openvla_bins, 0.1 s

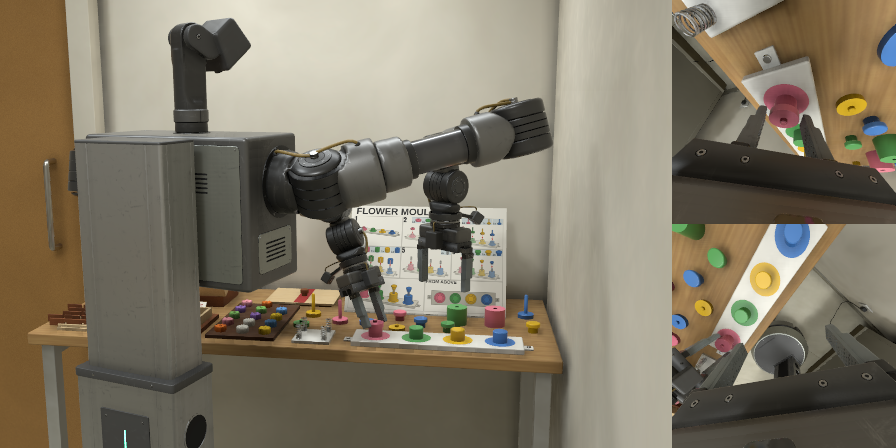R 234 123 1641, 1 98 17, 65 13 -75, 110. L 89 225 1768, 32 94 -14, 68 -13 72, 48. Base. Camera 574, -1 -99 -17

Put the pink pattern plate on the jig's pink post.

128 128 128 128 128 128 255 128 128 128 128 128 128 126 128 128 128
